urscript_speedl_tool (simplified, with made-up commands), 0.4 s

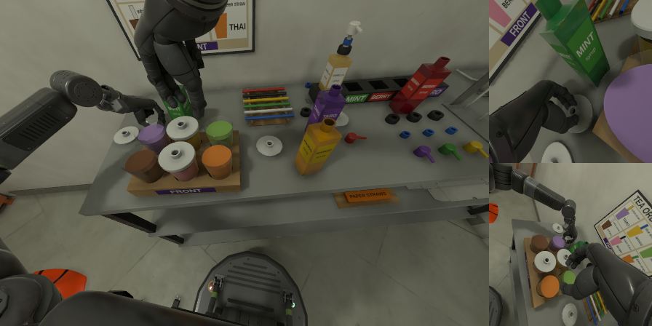R -95 156 216, 0 100 0, -76 0 65, 37, tips 15 21 125, 24 73 125, 7 73 125, -10 40 66, -21 40 59. L -327 401 434, 0 100 0, -50 0 -87, 16, tips 15 -31 124, 24 -62 125, 6 -63 125, -10 -40 63, -21 -39 57. Base. Head 10 45. Camera 426, -3 83 55, 100 3 0

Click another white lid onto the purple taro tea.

right: speedl(in_tool([0.000, 0.000, 0.000, 0.00, 0.00, 0.00]), a=5)
right: rq_move(155)
right: set_thumb([0.000, 0.000, 0.000])
right: set_index([0.000, 0.000, 0.000])
right: set_middle([0.000, 0.000, 0.000])
right: set_ring([0.000, 0.000, 0.000])
right: set_little([0.000, 0.000, 0.000])
left: speedl(in_tool([0.007, 0.013, -0.175, 0.00, 0.00, 0.00]), a=5)
left: rq_move(251)
left: set_thumb([0.000, 0.000, 0.000])
left: set_index([-0.002, 0.003, 0.000])
left: set_middle([0.000, 0.000, 0.000])
left: set_ring([0.000, 0.000, -0.012])
left: set_little([-0.001, -0.001, -0.008])
set_base([0.000, 0.000, 0.000])
set_head([0.00, 0.00])
